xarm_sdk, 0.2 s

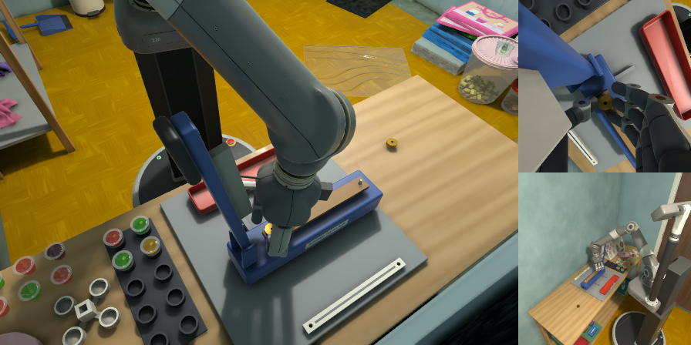R 610 102 120, -7 -11 -99, -95 31 3, 22, tips 0 -23 175, 30 20 177, 0 23 178, -30 20 177. Base. Camera 893 -7 686, -58 17 -80, 28 96 0
arm.set_servo_cartesian([610.3, 102.1, 119.7, 178.4, -7.4, -107.9])
arm.set_gripper_position(124)
arm.move_thumb(0.0, -22.5, 174.8)
arm.move_index(30.3, 19.6, 177.1)
arm.move_middle(0.0, 22.9, 178.0)
arm.move_ring(-30.3, 20.2, 176.8)
base.move(0.0, 0.0, 0.0)

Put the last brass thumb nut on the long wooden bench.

arm.set_servo_cartesian([610.4, 102.1, 121.6, 178.4, -7.4, -107.9])
arm.set_gripper_position(41)
arm.move_thumb(0.0, -18.2, 173.8)
arm.move_index(30.3, 19.4, 177.1)
arm.move_middle(0.0, 18.0, 177.0)
arm.move_ring(-30.3, 20.1, 176.9)
